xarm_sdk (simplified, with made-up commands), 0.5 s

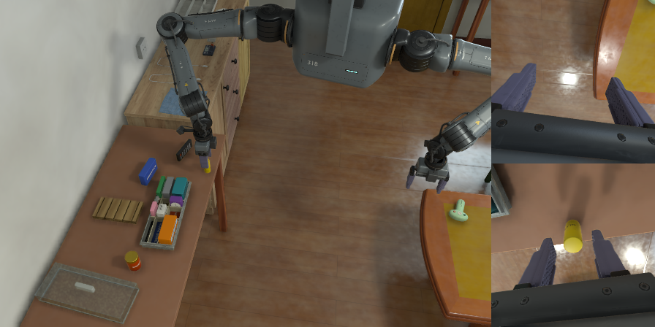R 342 -388 740, -1 0 -100, -97 -25 1, 50. L 187 399 746, 0 0 -100, -14 99 0, 94. Base. Camera 1331 202 1974, -62 -26 -74, -37 93 -2
right.set_servo_cartesian([341.6, -388.1, 740.2, 179.6, 0.1, -75.3])
right.set_gripper_position(448)
left.set_servo_cartesian([186.9, 398.6, 745.6, -179.9, -0.1, -171.8])
left.set_gripper_position(850)
base.move(0.0, 0.0, 0.0)

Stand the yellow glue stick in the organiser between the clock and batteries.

right.set_servo_cartesian([341.8, -387.7, 739.5, 179.7, 0.1, -75.3])
right.set_gripper_position(185)
left.set_servo_cartesian([187.1, 398.5, 745.6, -179.9, 0.0, -171.8])
base.move(0.0, -0.1, 0.0)
